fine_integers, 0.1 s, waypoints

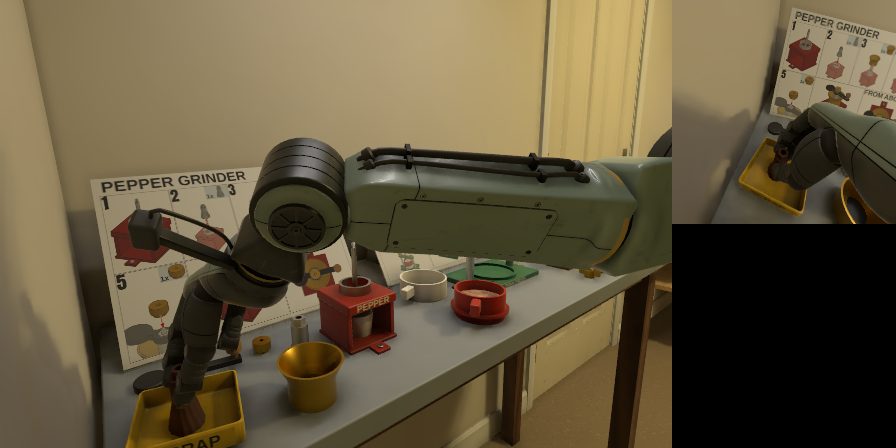R 433 414 917, 8 39 -92, 99 -17 1, 14, tips 19 38 148, 31 70 150, 8 71 149, -13 51 67. Camera 40 459 1152, 83 -53 -20, -55 -84 -5
43272,41450,91655,-21812,-18399,-4600,1385,1896,3780,14800,3095,7029,14995,763,7121,14879,-1336,5130,6745

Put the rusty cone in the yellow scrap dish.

43273,41444,91570,-21727,-18309,-4664,2464,1881,3076,14826,3072,7834,14978,759,7904,14892,-1335,5081,6891
